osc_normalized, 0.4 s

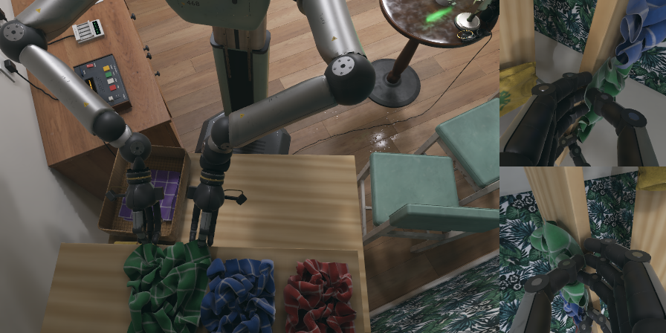R 741 -52 1128, 84 24 -49, -50 0 -86, 0, tips 0 -6 145, 23 11 145, 0 8 148, -23 -4 144. L 713 86 1126, 87 -3 -50, 49 25 83, 0, tips 0 14 146, 23 2 146, 0 -1 147, -23 3 145. Base. Camera 842 261 2008, -36 -10 -93, -20 98 -3

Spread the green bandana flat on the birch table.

[-0.029, -0.010, 0.074, 0.000, 0.000, 0.000, 1.00, 0.000, 0.000, 0.000, 0.000, 0.000, 0.000, 0.000, 0.000, 0.000, 0.000, 0.000, 0.000, -0.017, -0.008, 0.072, 0.000, 0.000, 0.000, 1.00, 0.000, 0.000, 0.000, 0.000, 0.000, 0.000, 0.000, 0.000, 0.000, 0.000, 0.000, 0.000, 0.000, 0.000, 0.000]
